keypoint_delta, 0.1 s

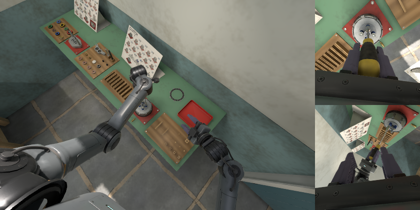R 153 704 208, -38 54 75, -44 61 -66, 52. L -90 793 420, 1 100 1, -9 1 -100, 31. Base. Head 31 67. Camera 1837, 0 92 39, 100 0 0

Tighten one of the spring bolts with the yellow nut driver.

R500500500500500500500500500 L501499498511500534486500470 B500500500 E499500
